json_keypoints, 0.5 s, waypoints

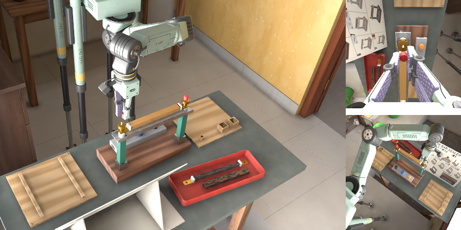R 691 -226 304, 0 0 -100, -100 -3 0, 14. Base. Camera 1525 -690 1166, -58 46 -67, 55 83 10
{"arm": {"points": [690.9, -225.7, 424.0, 707.8, -225.3, 304.0, 674.2, -226.3, 304.0]}, "base": [0.0, 0.0, 0.000]}

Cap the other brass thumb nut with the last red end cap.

{"arm": {"points": [692.9, -233.1, 415.8, 707.2, -232.7, 295.8, 678.4, -233.6, 295.8]}, "base": [-0.1, 0.1, 0.000]}
